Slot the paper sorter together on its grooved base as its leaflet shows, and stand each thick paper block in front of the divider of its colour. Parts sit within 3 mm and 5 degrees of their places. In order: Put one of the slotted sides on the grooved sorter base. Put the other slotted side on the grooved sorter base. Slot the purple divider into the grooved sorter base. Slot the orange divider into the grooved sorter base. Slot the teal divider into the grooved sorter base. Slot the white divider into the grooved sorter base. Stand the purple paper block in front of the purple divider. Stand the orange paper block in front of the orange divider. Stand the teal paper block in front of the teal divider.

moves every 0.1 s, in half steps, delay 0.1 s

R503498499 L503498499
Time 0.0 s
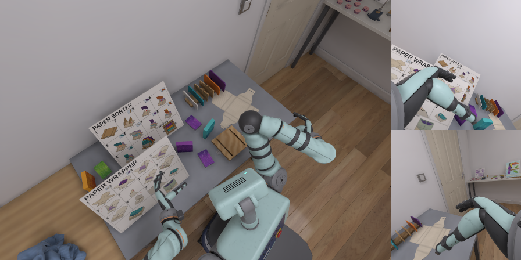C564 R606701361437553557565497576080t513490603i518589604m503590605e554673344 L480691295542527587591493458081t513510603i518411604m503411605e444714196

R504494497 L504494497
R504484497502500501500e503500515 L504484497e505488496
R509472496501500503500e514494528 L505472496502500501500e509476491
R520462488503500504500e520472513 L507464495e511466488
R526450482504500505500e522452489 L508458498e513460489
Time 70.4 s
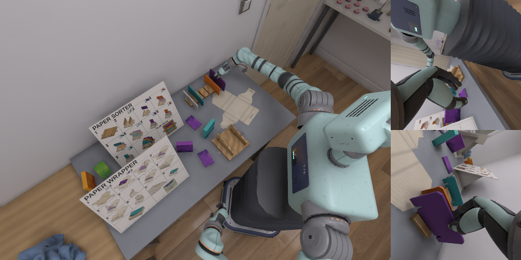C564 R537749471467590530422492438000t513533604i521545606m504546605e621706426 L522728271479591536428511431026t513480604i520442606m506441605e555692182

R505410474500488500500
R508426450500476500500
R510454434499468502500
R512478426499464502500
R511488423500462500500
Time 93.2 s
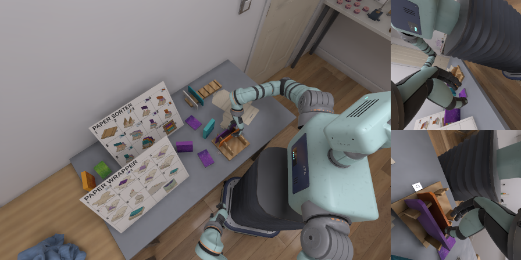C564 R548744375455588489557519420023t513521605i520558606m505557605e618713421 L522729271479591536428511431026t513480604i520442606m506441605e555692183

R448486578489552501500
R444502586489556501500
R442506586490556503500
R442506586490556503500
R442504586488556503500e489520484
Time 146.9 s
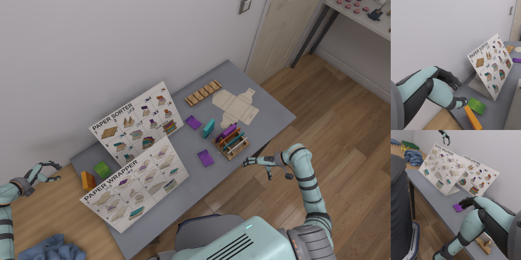C564 R569728312481592465413500549080t512478597i518600597m504601599e624726261 L364708306549586517531501405026t513480604i520442606m506441605e388668215

L510598511
L516596509
L517590507499500502500
L513572505
L510552503
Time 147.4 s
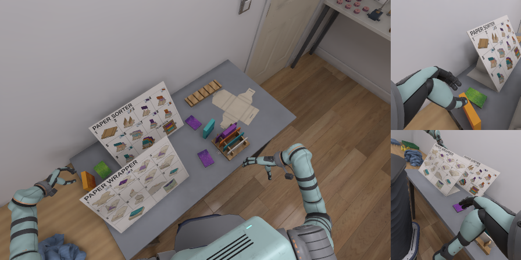C564 R569728311481592465413500549080t512478597i518600597m504601599e624726261 L366735308549585517533500406026t513480604i520442606m506441605e389683219

L506530501
L506518501
L504510500
L503504499
L501500498
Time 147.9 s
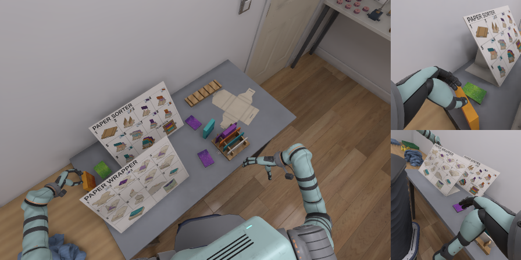C564 R569728311481592465413500549080t512478597i518600597m504601599e624726260 L367743309549586517533500406026t513480604i520442606m506441605e390687220

hold
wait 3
L504494498
hold
L503494499
hold
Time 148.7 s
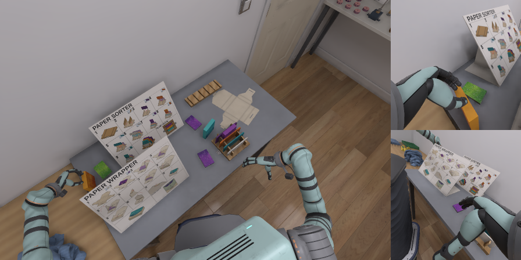C564 R569728311481592465413500549080t512478597i518600597m504601599e624726261 L368743309549586517533500406026t513480604i520442606m506441605e390687220

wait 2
Lt500506501i500492500m500497500
Lt500522500i500474497m499483500
Lt498538494i498462492m499469497
Lt500541488i497459486m498457489
Lt500532485m498463486
Li499484490
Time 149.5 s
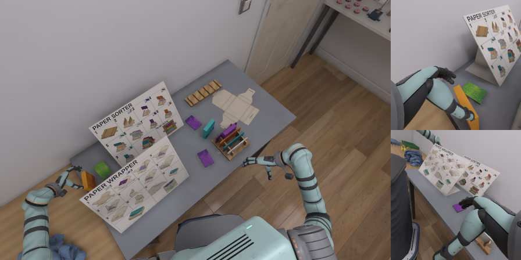C564 R569728311481592465413500549080t512478597i518600597m504601599e624726261 L368743309549586517533500406081t512519599i518400597m505405600e390687220

Lt501507493m499490493
Lt501503496
L504498498t500498501i500504503m500504503
L506508497500496500500t500492507i500510508m500510508
L507520495500494500500t500489509i500512509m500512509
